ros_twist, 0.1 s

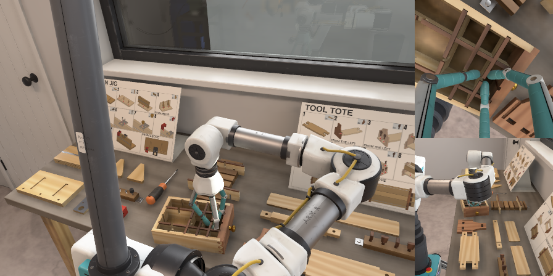R 402 0 50, 0 0 -100, 19 -98 0, 13, tips 0 -14 200, 10 7 199, -9 7 199. Base. Camera -216 -365 831, 73 41 -55, 44 -89 -9

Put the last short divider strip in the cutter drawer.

twist: {linear: {x: 0.000, y: 0.000, z: 0.000}, angular: {x: 0.00, y: 0.00, z: 0.00}}
gripper: {position: 0.015}
thumb: {thumb_x: 0.000, thumb_y: 0.000, thumb_z: 0.000}
index: {index_x: 0.015, index_y: -0.005, index_z: 0.010}
middle: {middle_x: -0.012, middle_y: -0.003, middle_z: 0.000}
cmd_vel: {linear: {x: 0.000, y: 0.000}, angular: {z: 0.00}}
